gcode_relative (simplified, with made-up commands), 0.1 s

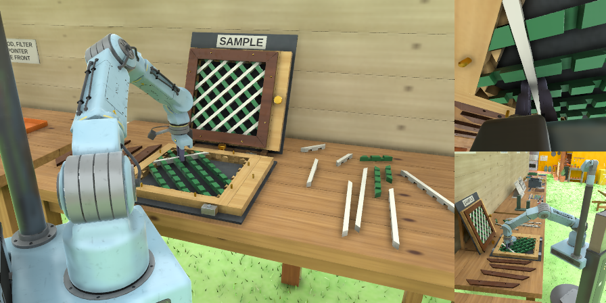R 412 506 32, 0 1 -100, -7 -100 -1, 11. Base. Camera -24 -606 524, 45 81 -37, 87 -49 0

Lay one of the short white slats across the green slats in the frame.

G91 G1 X0.0 Y0.0 Z0.0 A0.0 B0.0 C0.0 S26.1
